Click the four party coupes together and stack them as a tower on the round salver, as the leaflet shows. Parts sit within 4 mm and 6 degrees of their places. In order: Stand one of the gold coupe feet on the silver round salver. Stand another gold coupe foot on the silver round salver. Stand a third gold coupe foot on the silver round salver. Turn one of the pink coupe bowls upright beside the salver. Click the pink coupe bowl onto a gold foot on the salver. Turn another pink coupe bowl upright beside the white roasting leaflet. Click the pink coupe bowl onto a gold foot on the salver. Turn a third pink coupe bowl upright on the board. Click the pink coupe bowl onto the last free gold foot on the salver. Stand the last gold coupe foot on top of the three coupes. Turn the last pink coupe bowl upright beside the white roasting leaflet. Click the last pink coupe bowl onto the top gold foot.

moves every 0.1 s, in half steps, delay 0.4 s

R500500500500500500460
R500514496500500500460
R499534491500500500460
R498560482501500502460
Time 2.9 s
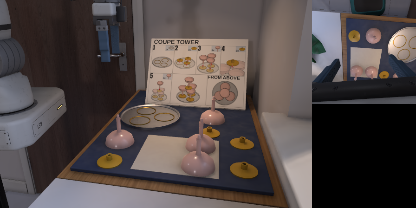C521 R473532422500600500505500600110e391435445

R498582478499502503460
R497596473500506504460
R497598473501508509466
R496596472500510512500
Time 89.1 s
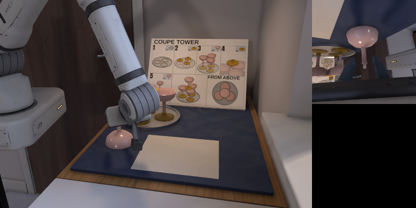C521 R474585430468558575408500461039e451470409

R495508510
hold
hold
R500500500500500500481
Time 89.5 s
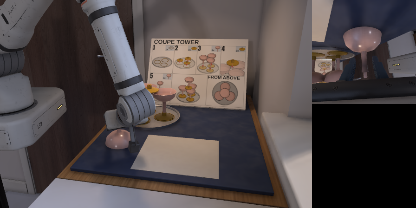C521 R472590437468558575408500461032e453472411

hold
hold
hold
hold
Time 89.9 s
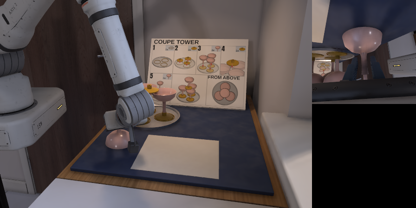C521 R471590438468558575408500461023e454472412

R500500500500500500497
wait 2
R506484501491500497500
R514470503480500491500
R534460509467498486500
R556464514458496482500
R575472516451496479500
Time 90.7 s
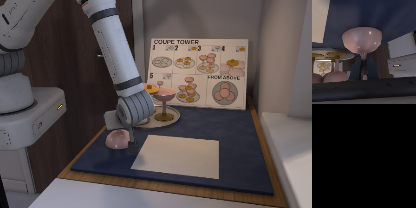C521 R471590438468558575408500461011e454472412

R583482518450496478500
R587488520452498477500
R591492520452498477500
R591496520452496477500
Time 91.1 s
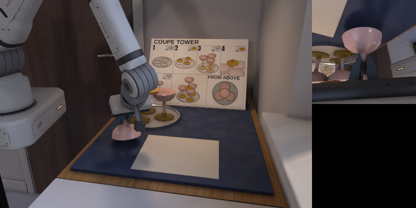C521 R478584439473574561409500459011e447461422

R590496518452496477500
R590500518452498477500
R591502520450498475500
R593504519450496475500
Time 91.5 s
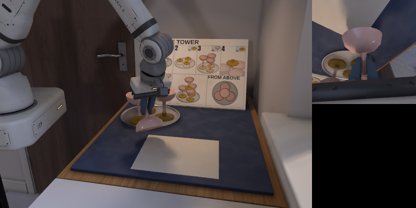C521 R495581443485594531409500457011e444455436

R591508520450496475500
R593512519452498474500
R593518519452498474500
R592522517452496474500
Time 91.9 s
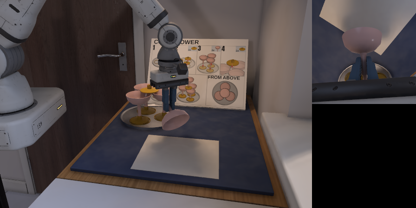C521 R514581447501600497411499455011e446457448

R589528516449496473500
R586536516451498472500
R584542515451498472500
R571546511455498474500
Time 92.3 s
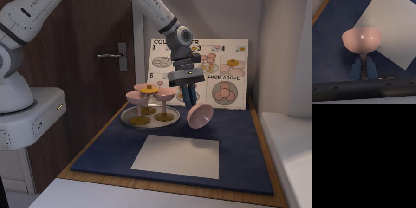C521 R533583451519592465412500453011e455465460

R556546509460498478500
R534540504468498483500
R516530499477498486500
R505516497
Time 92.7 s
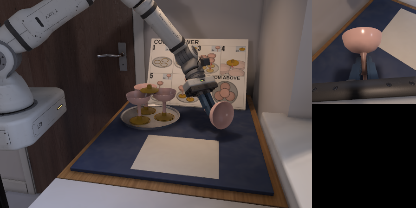C521 R551589455535570438413500451011e466483472

R501506497496500498500
hold
hold
hold
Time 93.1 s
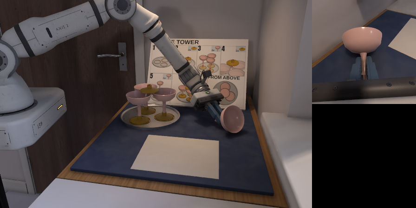C521 R560598457544549425414500449011e472501479

hold
R499502498
R499506498500500500513
hold
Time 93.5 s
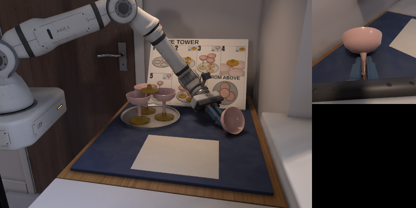C521 R560598457545548424414500449011e473503480

hold
hold
R498500501
R499500503509500506500
R499500503520500513500
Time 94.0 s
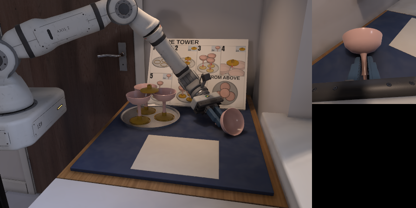C521 R560599457545548424414500449020e473503479

R498500501534500519500
R496502500542502525500
R497502502546500527500
R498500504546500527500
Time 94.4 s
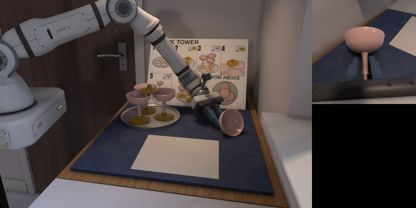C521 R560599457543552426414500449024e473503479

R498502504546500527500
R498502504549500528500
R498504504549500528500
R496502505548500526500
